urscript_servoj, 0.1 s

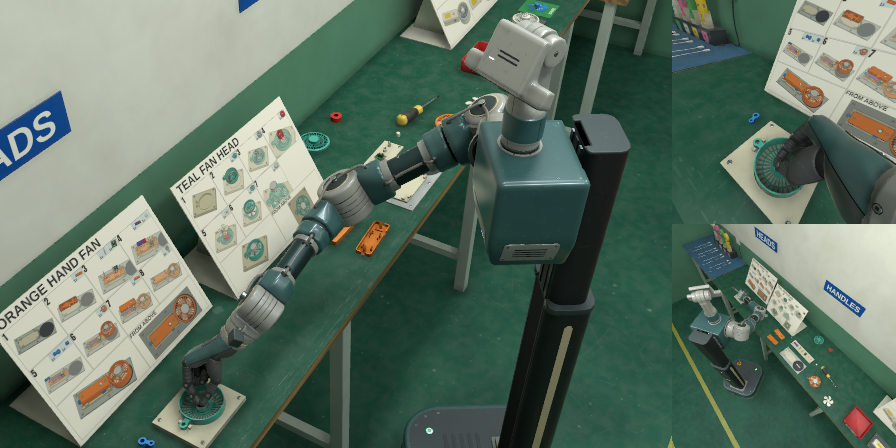R joints 61 -1 -82 59 25 -49 97, 658 208 34, 9 48 -87, 98 -19 0, 0, tips 18 41 123, 17 53 124, 6 44 66, -10 41 59, -22 41 53. Torso joints 715. Base. Camera 419 1184 1337, -2 -75 -66, -100 3 0
servoj([1.0579, -0.0104, -1.4235, 1.0346, 0.4281, -0.8554, 1.6902])
rq_move(255)
set_thumb([0.018, 0.041, 0.123])
set_index([0.017, 0.053, 0.124])
set_middle([0.006, 0.044, 0.066])
set_ring([-0.010, 0.041, 0.059])
set_little([-0.022, 0.041, 0.053])
set_torso([0.715])
set_base([0.000, 0.000, 0.0000])

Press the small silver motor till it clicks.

servoj([1.0611, -0.0065, -1.4213, 1.0407, 0.4312, -0.8622, 1.6875])
rq_move(233)
set_thumb([0.015, 0.029, 0.124])
set_index([0.015, 0.064, 0.125])
set_middle([0.006, 0.044, 0.073])
set_ring([-0.010, 0.041, 0.063])
set_little([-0.021, 0.039, 0.059])
set_base([0.000, 0.000, -0.0001])
